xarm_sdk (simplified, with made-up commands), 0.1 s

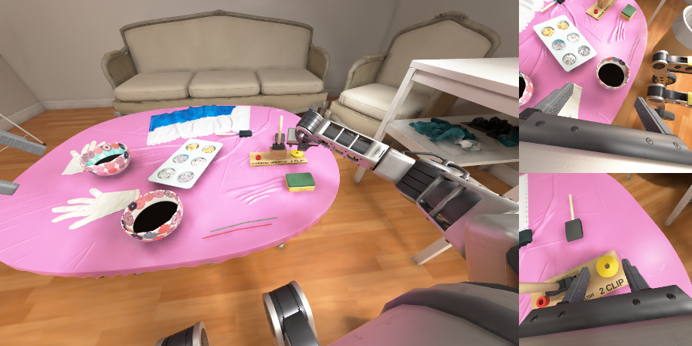R 618 -383 525, 59 -31 -74, -46 -89 0, 58. L 494 294 708, 7 -64 -77, -99 -11 0, 110. Base. Head -20 42. Camera 118 -29 911, 69 -25 -67, -34 -94 0
right.set_servo_cartesian([618.0, -383.3, 524.6, 179.9, -41.9, -27.7])
right.set_gripper_position(449)
left.set_servo_cartesian([493.7, 294.2, 708.0, 180.0, -39.8, -83.9])
left.set_gripper_position(850)
base.move(0.0, 0.0, 0.0)
head.move(-20.1, 42.4)

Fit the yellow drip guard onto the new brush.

right.set_servo_cartesian([627.6, -387.4, 501.6, 180.0, -41.9, -27.5])
left.set_servo_cartesian([493.7, 294.3, 707.6, 180.0, -39.8, -83.9])
base.move(0.1, 0.0, 0.0)
